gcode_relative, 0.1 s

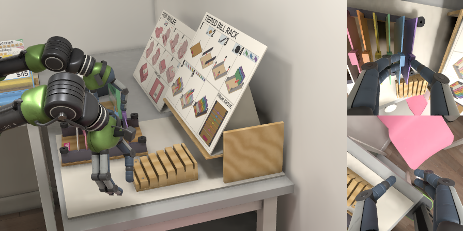R 486 -408 129, 18 -19 -97, -73 -69 0, 38, tips 0 -28 145, 12 27 146, -12 27 146. L 555 14 121, 35 -4 -94, 93 -9 35, 22, tips 0 20 146, 12 -18 147, -12 -19 146. Base. Camera 352 -1324 691, 25 88 -41, 95 -29 -5

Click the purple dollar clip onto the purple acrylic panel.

T1 G91 G1 X0.0 Y0.0 Z0.0 A0.0 B0.0 C0.0 S38.0
T2 G91 G1 X0.8 Y-0.2 Z0.0 A0.0 B0.0 C0.0 S20.7
